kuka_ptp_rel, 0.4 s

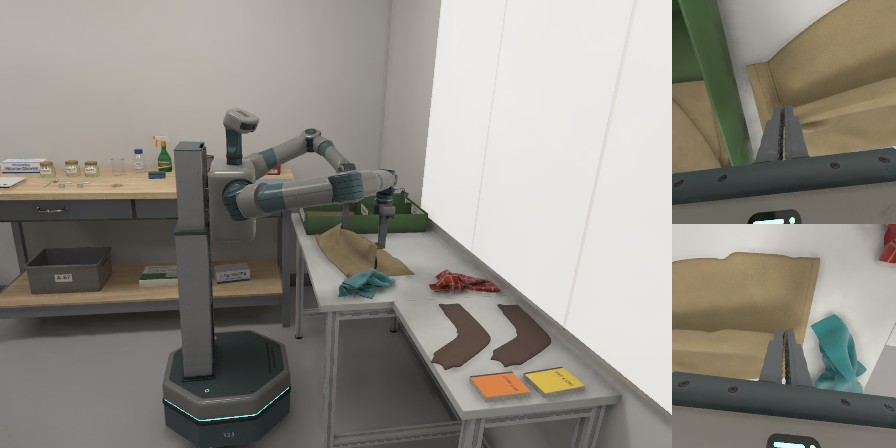R joints 112 40 -109 100 105 -83 56, 618 -234 904, 0 0 -100, 0 -100 0, 5. L joints 112 31 -114 111 104 -72 75, 553 132 857, 0 -1 -100, 0 -100 1, 5. Torso joints 565. Base. Camera 65 -1869 1536, 21 93 -31, 98 -20 4

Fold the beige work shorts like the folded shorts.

R: PTP_REL {A1 -2.02, A2 -1.50, A3 -0.20, A4 -3.56, A5 -0.87, A6 0.85, A7 -1.94}
R: GRIP(0.0)
L: PTP_REL {A1 -1.02, A2 -0.39, A3 -0.22, A4 -1.85, A5 -0.41, A6 0.18, A7 -1.30}
L: GRIP(0.0)
